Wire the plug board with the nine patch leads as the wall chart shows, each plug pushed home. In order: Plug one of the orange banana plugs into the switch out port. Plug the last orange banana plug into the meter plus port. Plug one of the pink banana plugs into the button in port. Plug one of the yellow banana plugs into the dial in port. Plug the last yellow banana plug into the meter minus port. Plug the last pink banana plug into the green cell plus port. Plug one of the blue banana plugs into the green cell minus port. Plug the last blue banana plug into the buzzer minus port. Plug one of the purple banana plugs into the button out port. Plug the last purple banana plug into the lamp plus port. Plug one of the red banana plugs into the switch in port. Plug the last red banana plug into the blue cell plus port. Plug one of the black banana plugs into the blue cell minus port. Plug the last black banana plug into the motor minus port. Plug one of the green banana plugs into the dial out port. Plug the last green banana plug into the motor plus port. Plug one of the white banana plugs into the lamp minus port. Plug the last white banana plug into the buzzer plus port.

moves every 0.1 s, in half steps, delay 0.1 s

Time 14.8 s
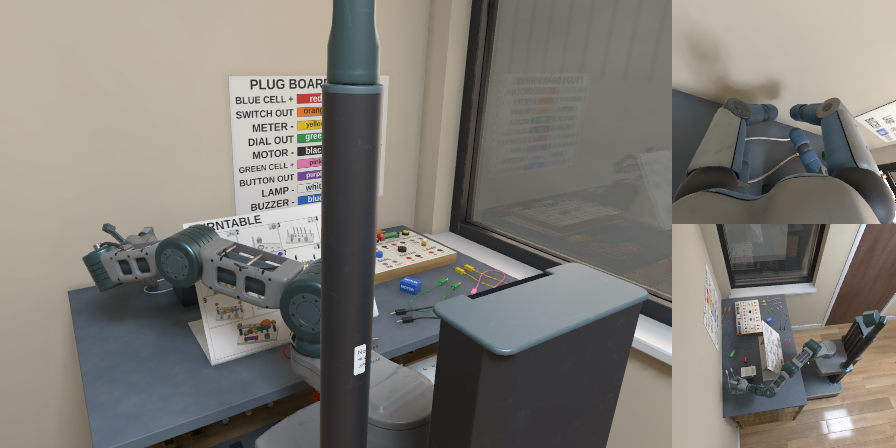C519 R378630556490531594599500511029t500476658i524500658m500524658r409500658e435589458

R445500458493466498500e528464501
R436500446490460497500
R435502432488458496500
R444502427483460493500
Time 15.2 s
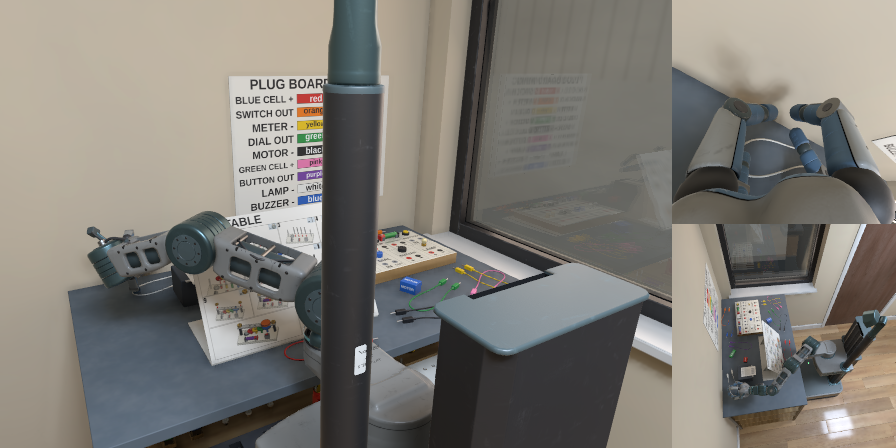C519 R368630548472535590595500530029t500476658i524500658m500524658r408500658e441582458

R454504421480464490500
R466506417478468487500
R479506412480472486500
R496506412483476487500
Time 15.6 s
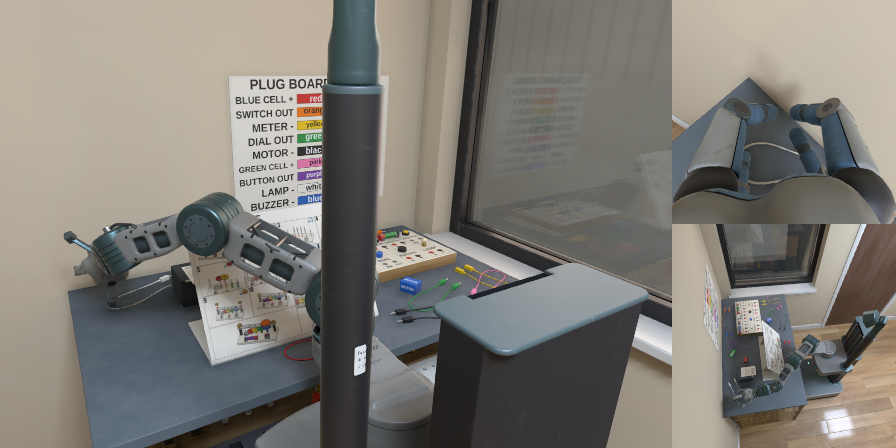C519 R356631532452547574584500555029t500476658i524500658m500524658r408500658e447573456

R512504411486482490500
R526504414488486491500
R535502415491490493500
R540502416494490494500
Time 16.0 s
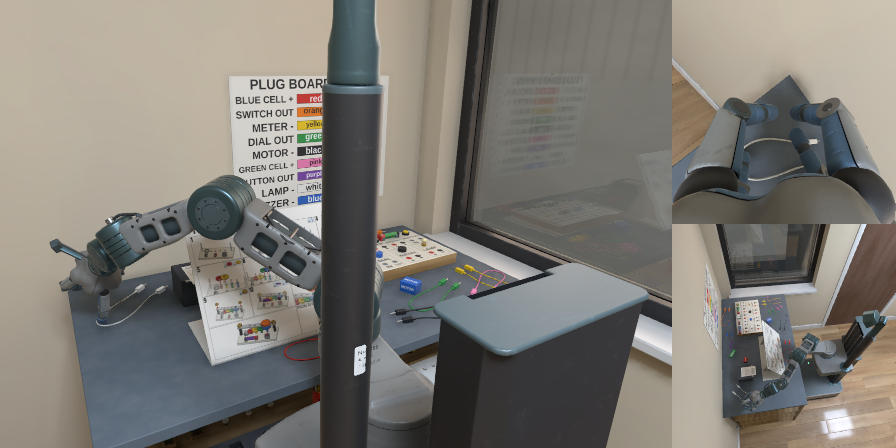C519 R357632510445559559573500568029t500476658i524500658m500524658r408500658e454563452

R542502415494492494500
R542504417494492494500e541472472
R540504417494492494500
R542502417494492494500
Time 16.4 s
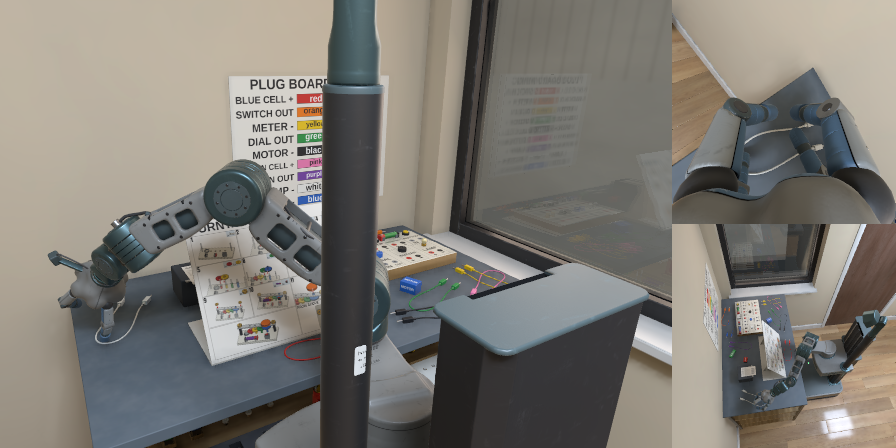C519 R365633494444564553569500573029t500476658i524500658m500524658r407500658e462556446

R541502413494492494500
R542502415495492493500
R540502416495492493500
R539504414495492493500
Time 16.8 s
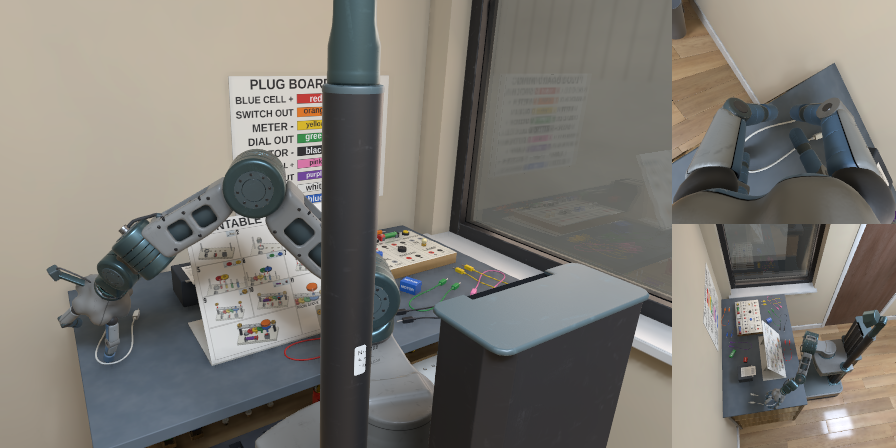C519 R375634473444569546563500577029t500476658i524500658m500524658r407500658e470550440

R541504413495490493500
R544502414495488493500
R547504417495486491500
R551504418495482491500
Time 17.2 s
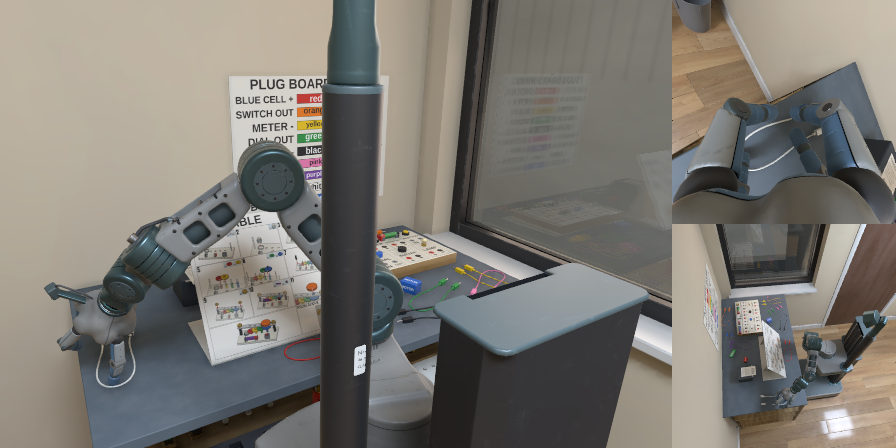C519 R384634455443572539557500582029t500476658i524500658m500524658r407500658e477545434

R556504420495478493500
R562502425495476493500
R569504439495474493500
R578504457497476492500
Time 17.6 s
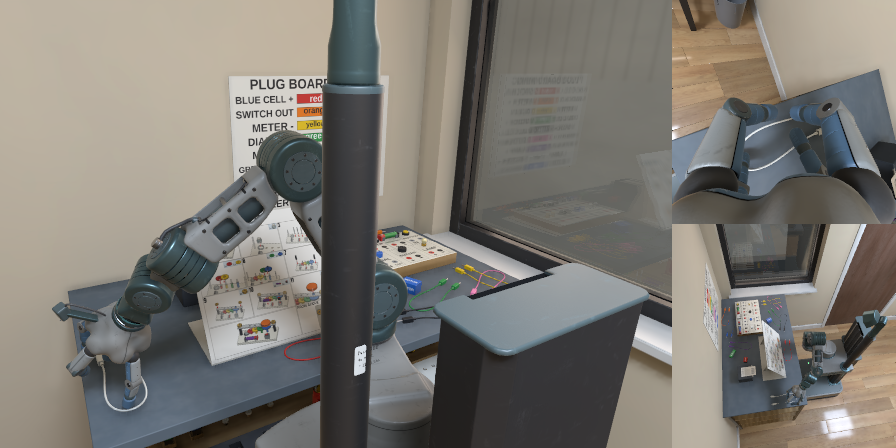C519 R396635438442576528544500590029t500476658i524500658m500524658r407500658e486541432

R585504488497480492500
R586504516497486492500
R584502538498490494500
R583502547498492494500
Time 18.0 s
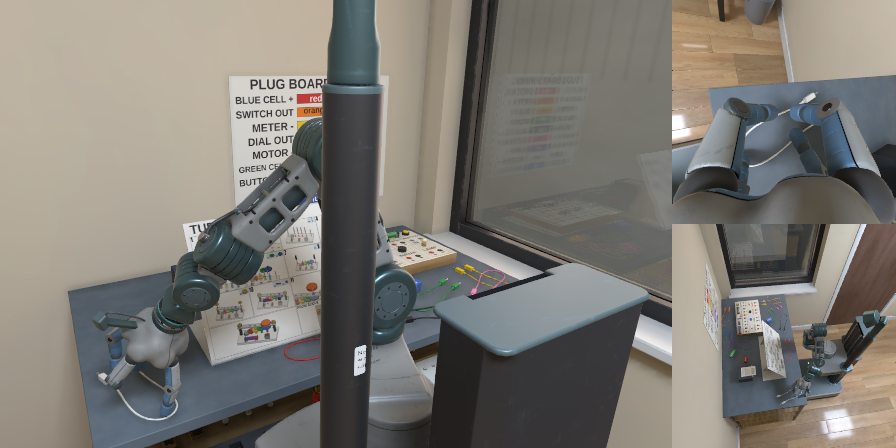C519 R413636433442579519530500595029t500476658i524500658m500524658r407500658e501536436

R583502549498492494500
R582502549499492496500e589494517
R582502549499492496500e591498504
R583502547498492494500e587500494
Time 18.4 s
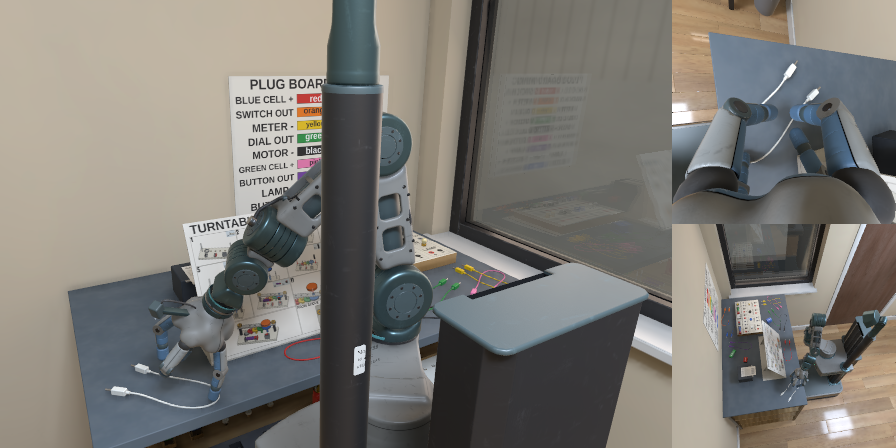C519 R431637443443581514524500597029t500476658i524500658m500524658r407500658e519534442

R578502544498492494500e579498491
R573502544499494496500e570498488
R565502538499494496500e555498487
R553502530e541500485
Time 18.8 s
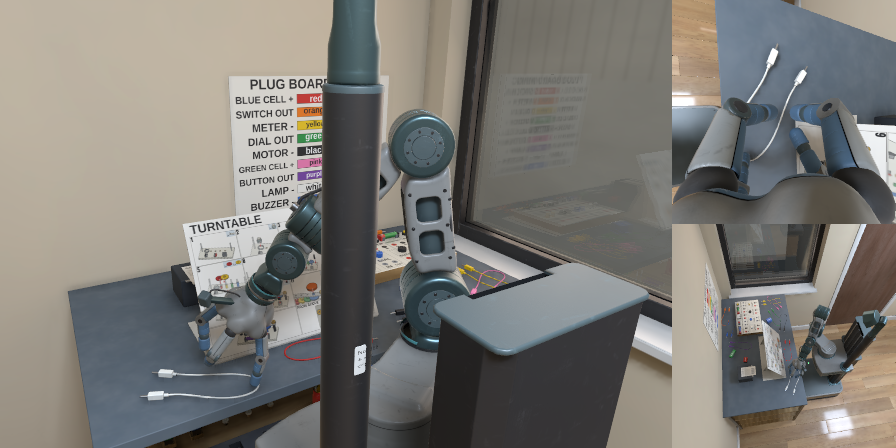C519 R447637453445583511519500598029t500476658i524500658m500524658r407500658e535533440

R538502523499498498500e528500488
R527500516499498498500e518500491
R514500510
hold
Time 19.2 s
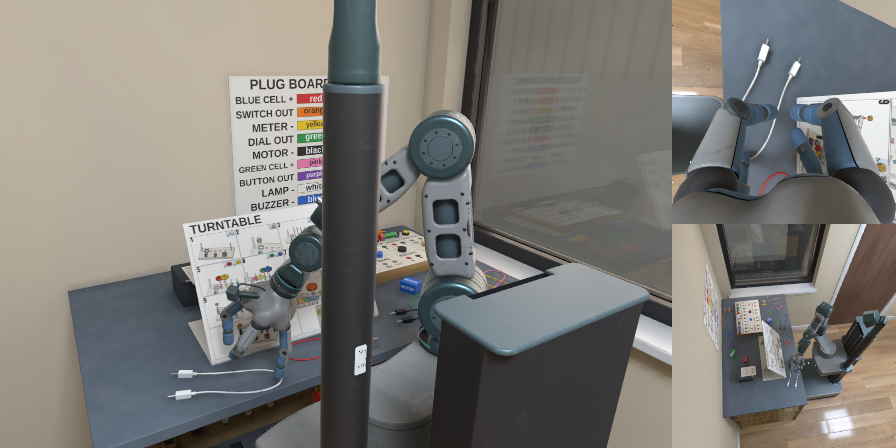C519 R457637458446584509517500599029t500476658i524500658m500524658r407500658e542533438

hold
hold
R501476502500504500500r511500500
R503448503499512503500
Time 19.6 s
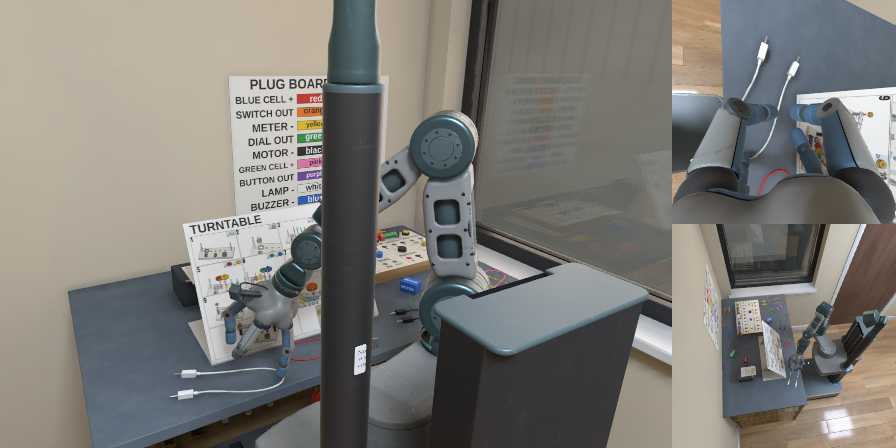C519 R457637458446584509517500599029t500476658i524500658m500524658r407500658e543533438

R522422513493534511500r511500500
R546412528490558519500r510500499
R571424543486574520500r510500500
R583442553481582519500r510500500
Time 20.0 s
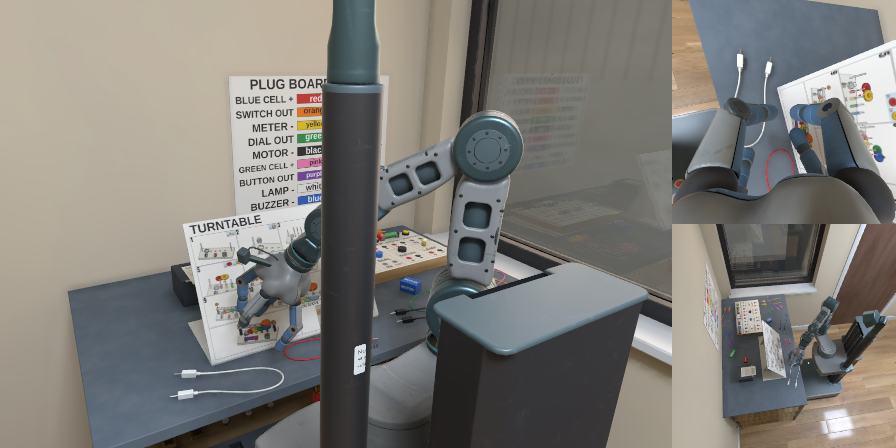C519 R464620463443579521545508589029t500476658i524500658m500524658r422500658e557532431

R586462562481584519500r511500500
R588472566481584519500r511500500
R587478564484582521500r511500500
R585480565487582524500r511500500e515500452
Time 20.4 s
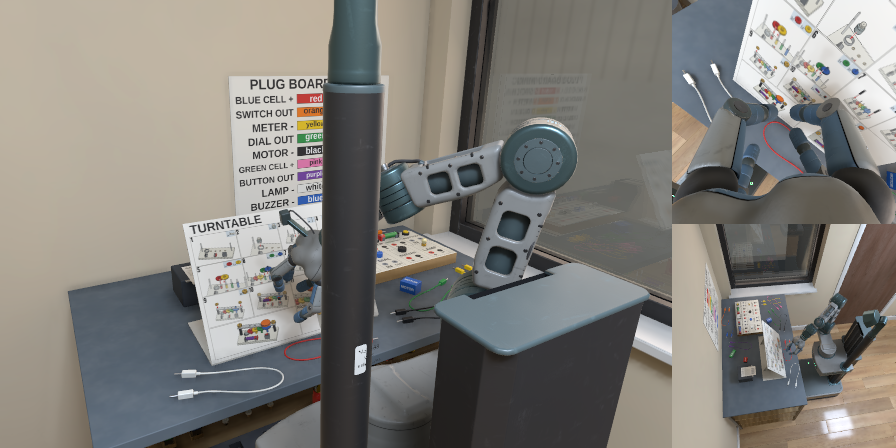C519 R482612476452576543585528545029t500476658i524500658m500524658r434500658e572534420

R579480561490578525500r511500500
R573482555494570525500r511500500
R556486544497552520500r512500500
R538492529498534513500r512500500
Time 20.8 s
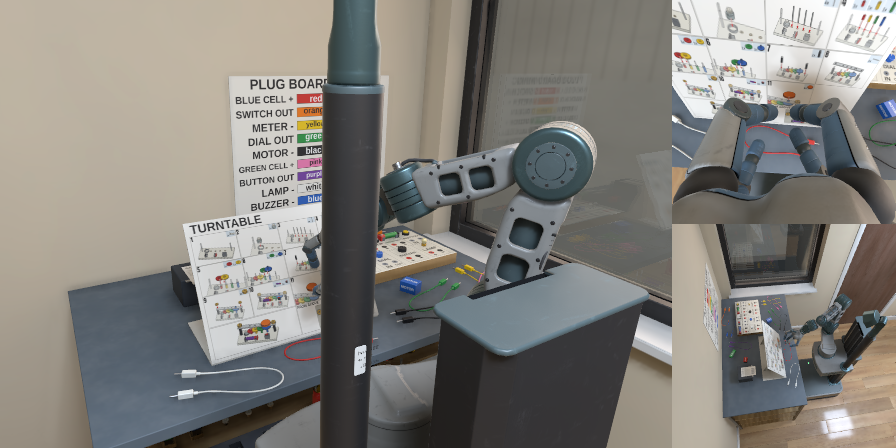C519 R499608489466572560589546495029t500476658i524500658m500524658r447500658e574534411

R518494515500518506500r513500500
Rr513500500
Rr513500500
Rr513500500
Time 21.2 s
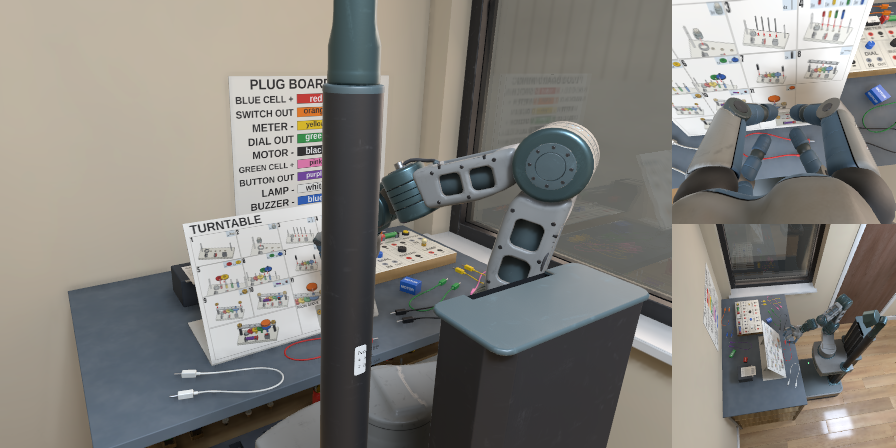C519 R503607492470571564585550485029t500476658i524500658m500524658r461500658e574534410

Ri499500499m500499499r504500499
Ri501500500m500501500r508500499 B498500504
Ri501500500m500501500 B495500511
B491500520
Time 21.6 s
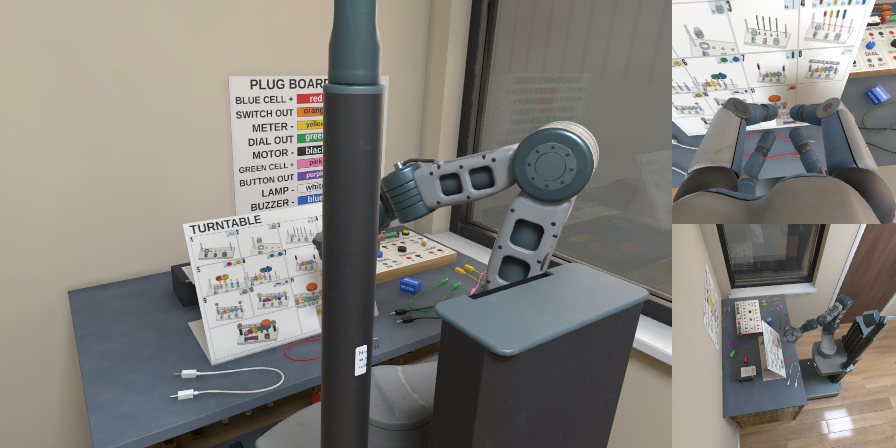C519 R502607491469571563585550485029t500476658i524500657m500524657r471500657e574534410

Rr503500500 B488500528
B484499535
B481499542
R499500498 B477499548
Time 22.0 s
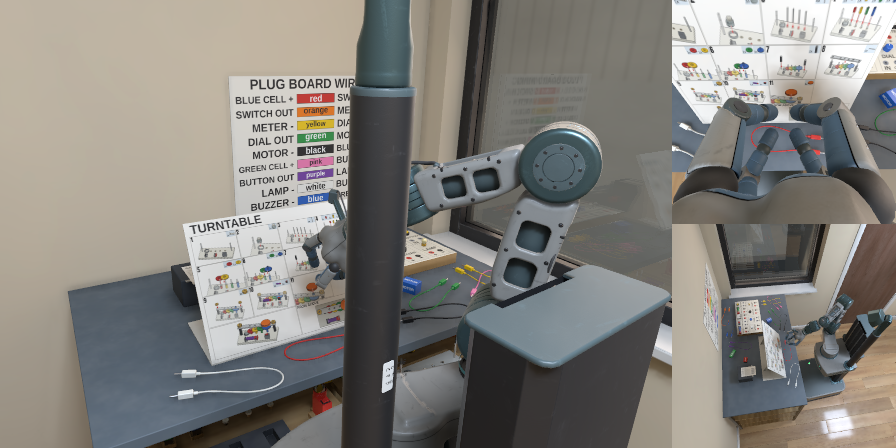C519 R496607483464571560586550493030t500476658i525500657m500524657r475500657e575534409

B474499554
B472498561
B470498566
R498500501 B468498569
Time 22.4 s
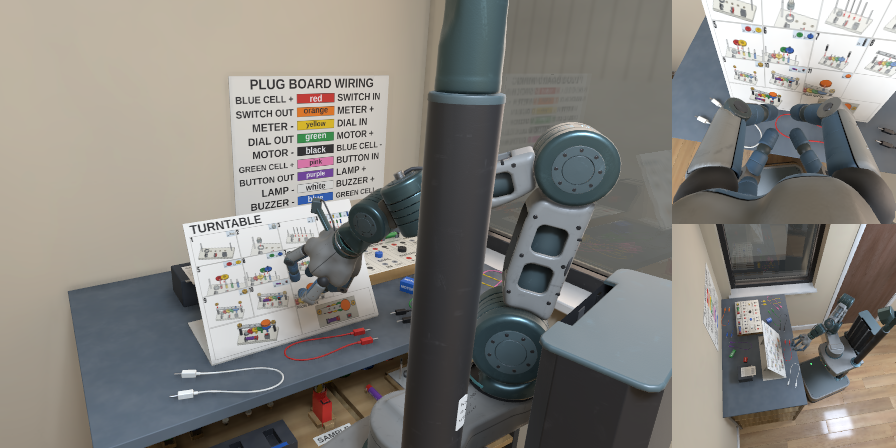C519 R487607466454571553586550509030t500476658i525500657m500524657r475500657e577533406

B466498572
B464497577
B463497580
B462497580
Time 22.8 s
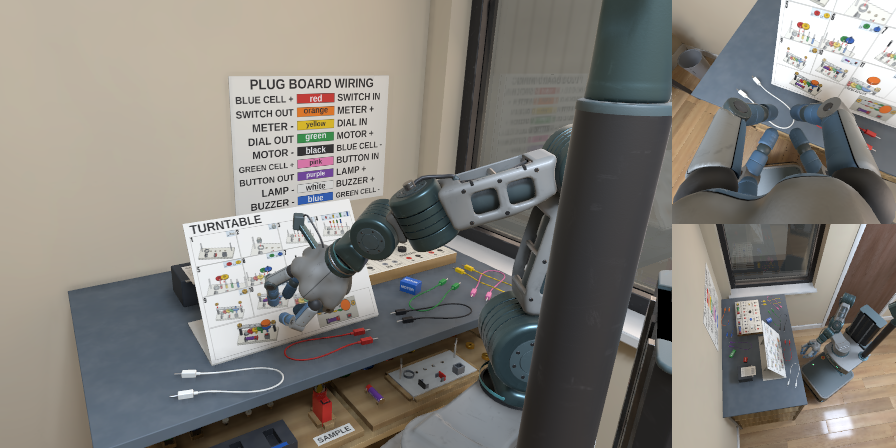C519 R481607445444571543583550525030t500476658i525500657m500525657r475500657e581533404

B462497580
B462497582
B462497581
B463497580
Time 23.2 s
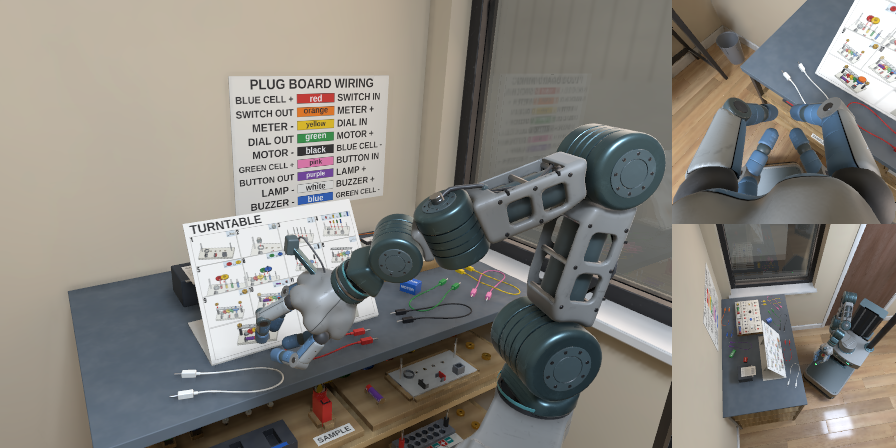C519 R480607414434571526573550548030t500476658i525500657m500525657r475500657e587533403

B464497578
B465497575
B466497570
B469497566
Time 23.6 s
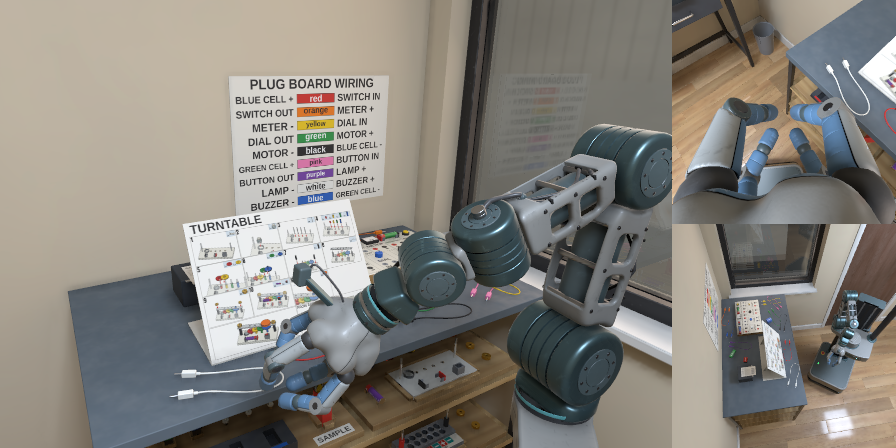C519 R485607388430571509559550563030t500476658i525500657m500525657r475500657e592533403

B471498561
B474498555
B476498549
B479498544
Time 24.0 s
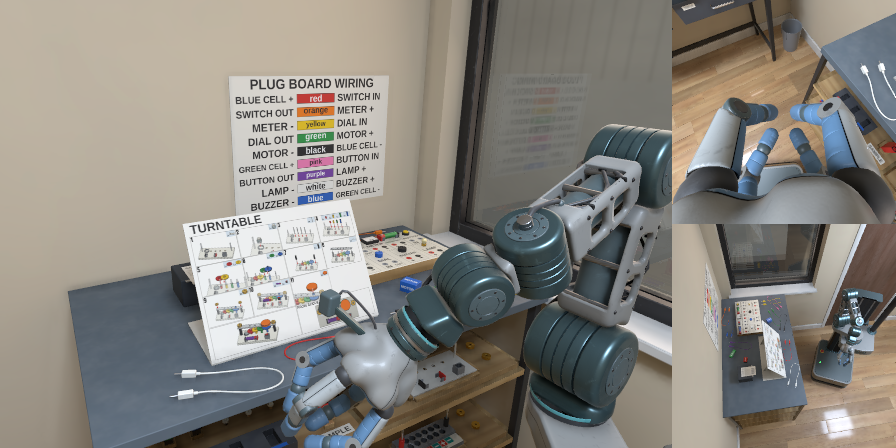C519 R494607369430571496546550573030t500476658i525500657m500525657r475500657e596533404

B483499536
R501500502 B487499530
B490499524
B493499517
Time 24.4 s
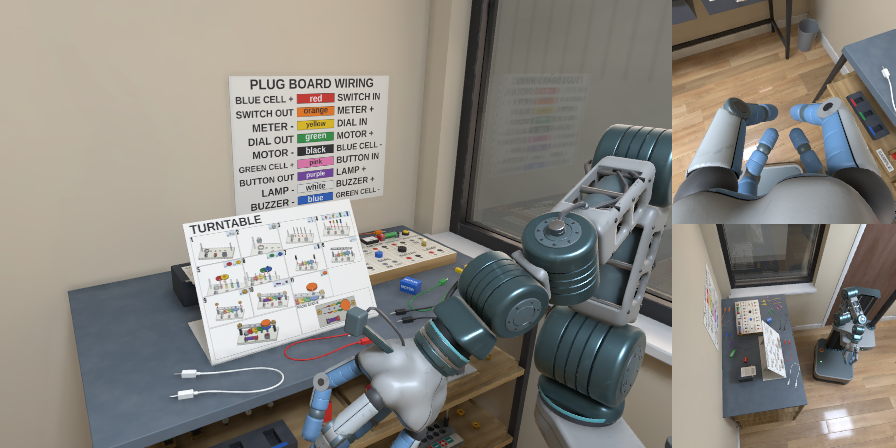C519 R501607360430571489539550578030t500476658i525500657m500525657r475500657e599533405

R498500501 B496499508
B497499500
B494499491
B488499480
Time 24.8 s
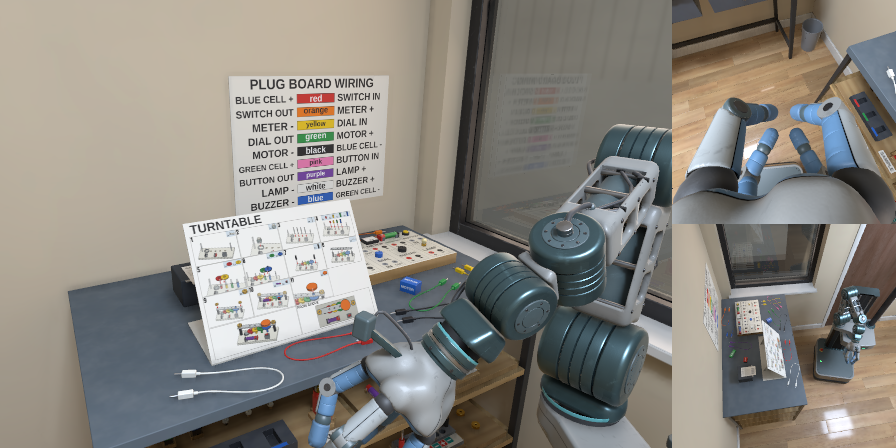C519 R502607359431571488537550578030t500476658i525500657m500525657r475500657e600533405

R503500503 B481500467
B476500455
B471501445
B465502436
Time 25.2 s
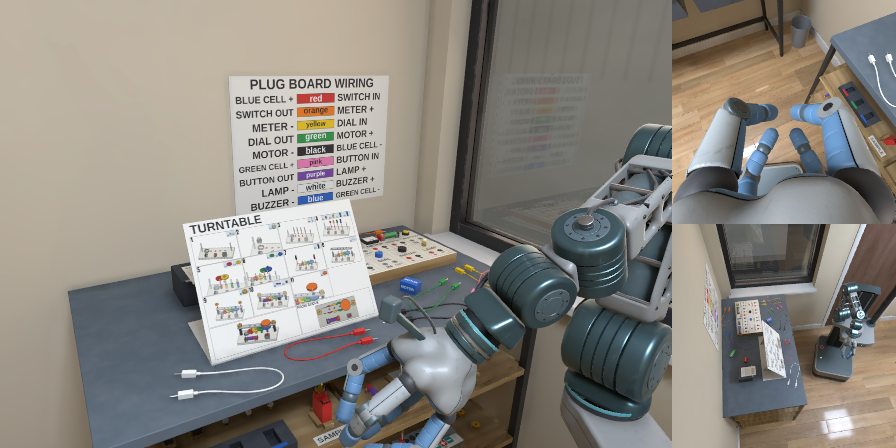C519 R511607370430571494544550575030t500476658i525500657m500524657r475500657e611534407

B461502428
R503498501 B458503423
R500500500500502500500 B455504418
B452504415
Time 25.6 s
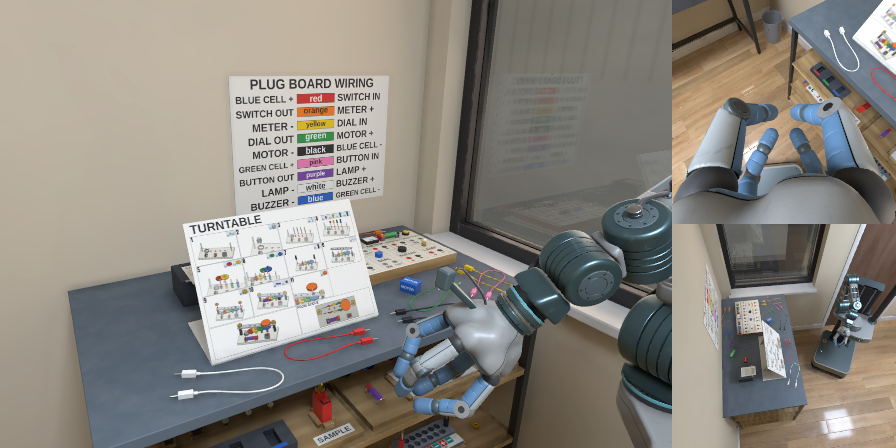C519 R532608392430571508558550564030t500476658i525500657m500525657r475500657e636534409

R502498499 B450505415
B450505414
B450505415
B451505419
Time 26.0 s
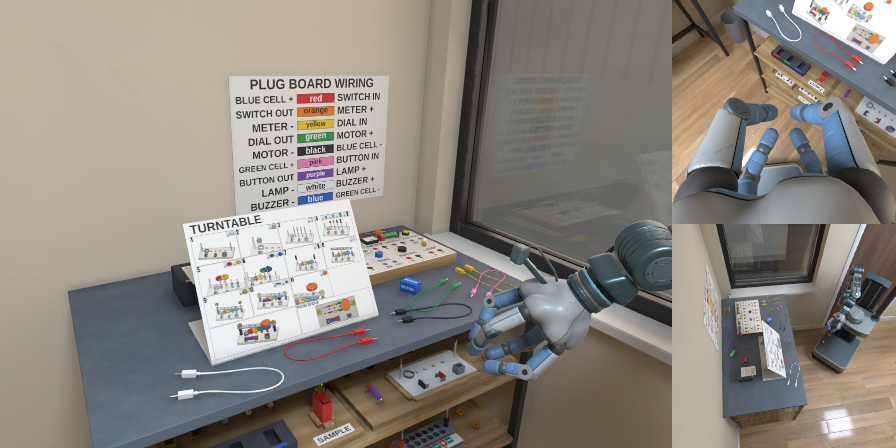C519 R564607413434571526573550547030t500476658i525500657m500525657r475500657e668534404

B453505422
B455505428
B458504434
B462504442
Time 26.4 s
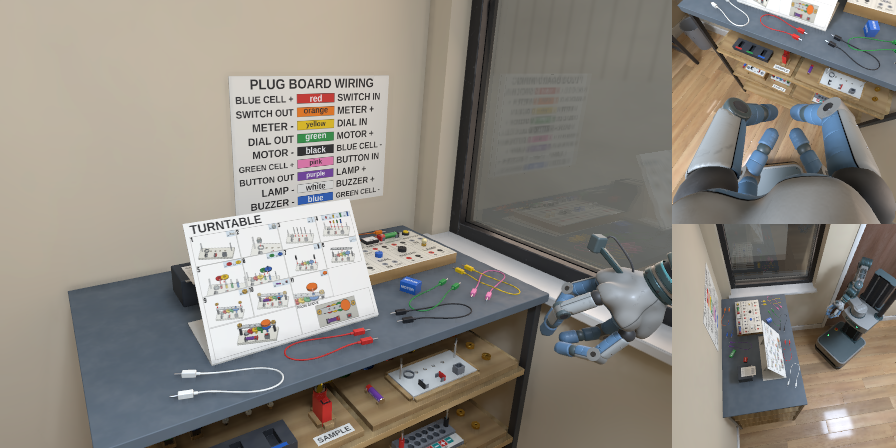C519 R598607425442571540582550529030t500476658i525500657m500525657r475500657e697534391

B466503449
B471503457
R497500499 B477502466
B483502474
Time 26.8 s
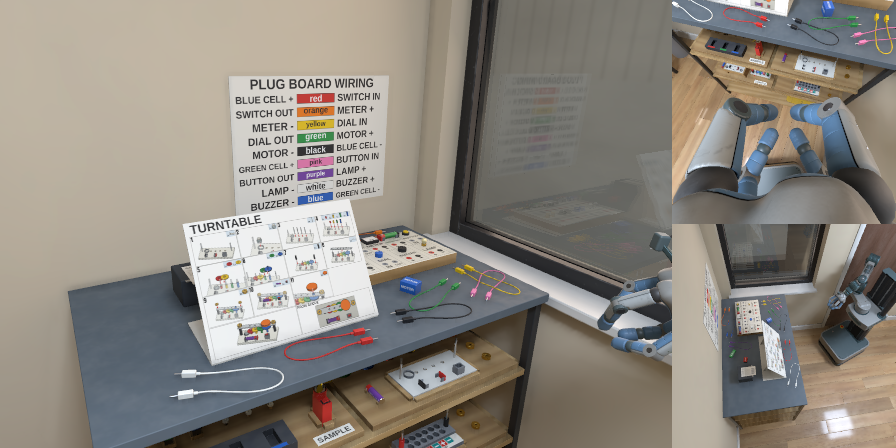C519 R622607428449571549585550516030t500476658i525500657m500525657r475500657e716534378

B488502483
R498500501500498500500 B494502491
B501502493
B509502484
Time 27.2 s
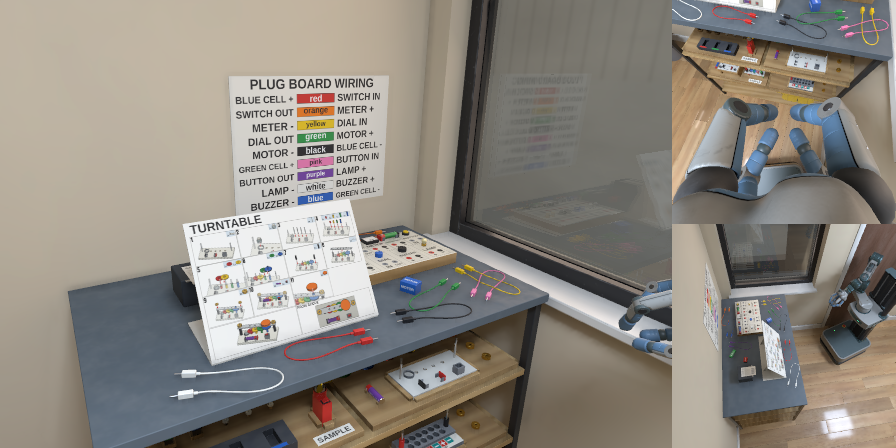C519 R629607428451571551585550513030t500476658i525500657m500525657r475500657e722534373

B516501466
B522501448
R501500502500502500500 B528500435
B532499425
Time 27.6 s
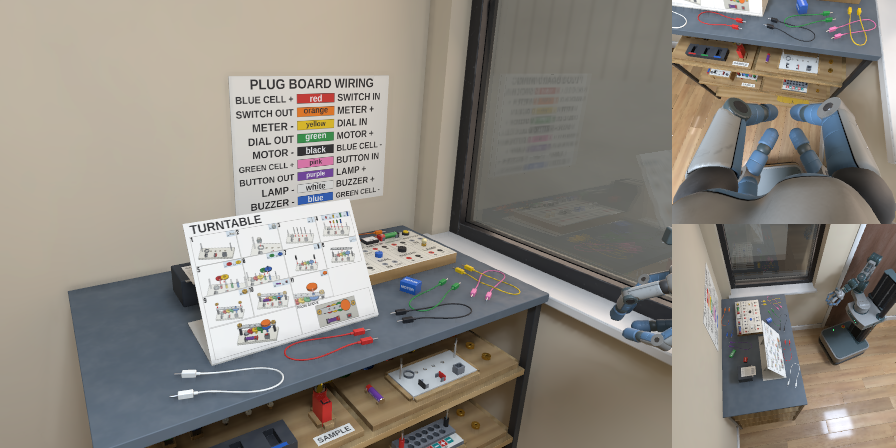C519 R630607437455571554586550506030t500476658i525500657m500525657r475500657e719534375

R501502502 B536498416
B538497414
B538497414
B537497417
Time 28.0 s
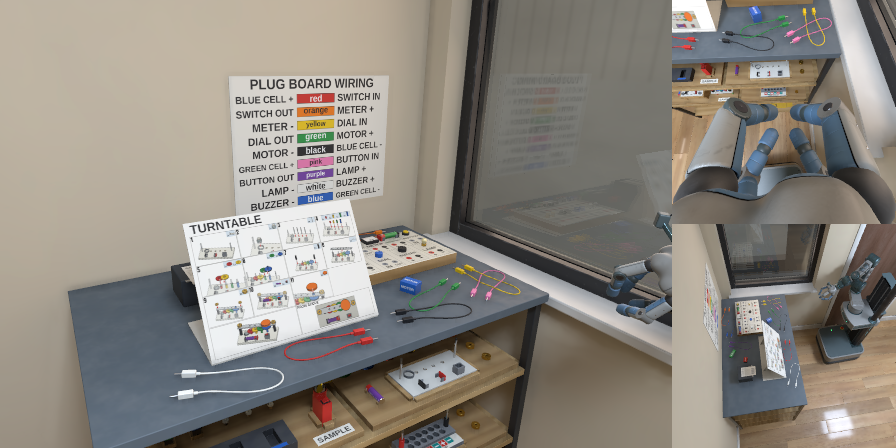C519 R641607459468571563586550487030t500476658i525500657m500525657r475500657e715534379

B535497423
B532497431
B526497442
B520498456
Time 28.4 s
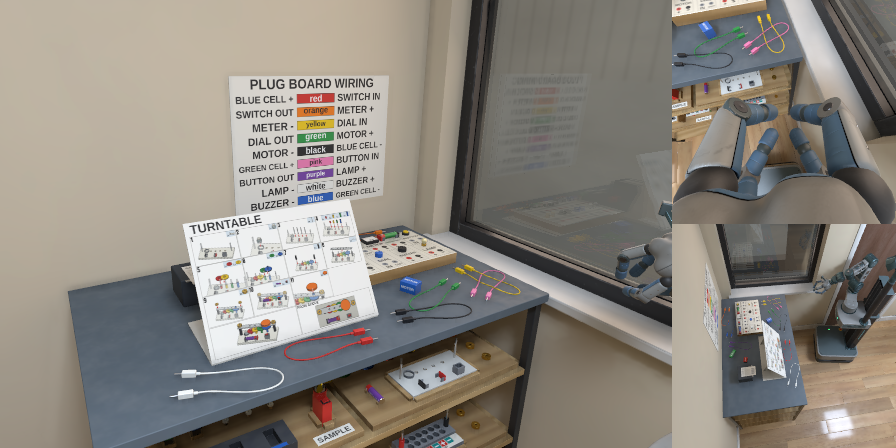C519 R656607477482571568581550470030t500476658i525500657m500525657r475500657e711534383

R499498498 B513498472
B507498488
R497500499 B507498500
B514499509
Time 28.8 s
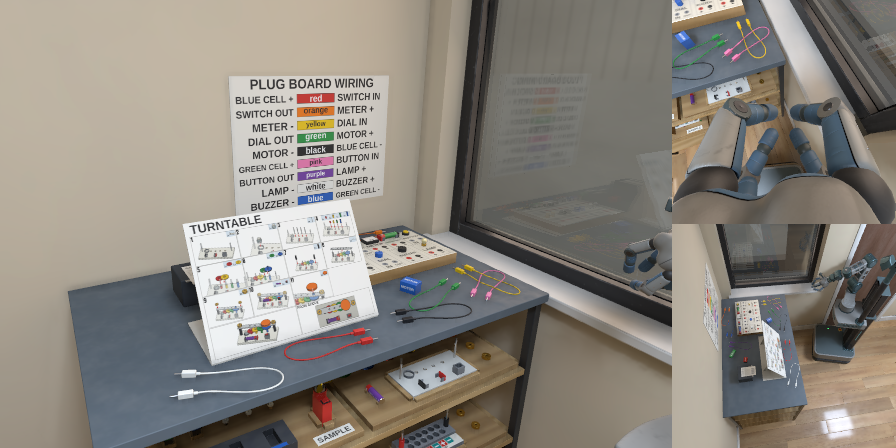C519 R662607482487571569579550464030t500476658i525500657m500525657r475500657e710534384

B525499514
B537499518
B546500522
R499500503500498500500 B553500527
